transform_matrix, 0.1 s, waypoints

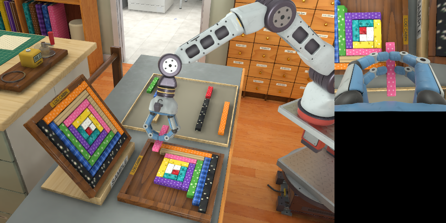R 1051 -83 69, 31 29 -91, 70 -72 0, 0, tips 18 -9 131, 18 4 131, -18 17 131, -18 -15 131. Base. Camera 1444 629 758, -42 -70 -58, -87 50 2
matrix: 0.649 0.696 0.307 1.051 0.632 -0.718 0.292 -0.083 0.424 0.005 -0.906 0.069; gripper: 0.000; thumb: 0.018 -0.009 0.131; index: 0.018 0.004 0.131; middle: -0.018 0.017 0.131; ring: -0.018 -0.015 0.131
base: 0.000 0.000 0.000

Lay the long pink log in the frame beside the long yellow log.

matrix: 0.637 0.709 0.303 1.074 0.641 -0.705 0.302 -0.059 0.428 0.002 -0.904 0.069; thumb: 0.018 -0.007 0.130; index: 0.018 0.002 0.129; middle: -0.018 0.012 0.130; ring: -0.018 -0.011 0.129
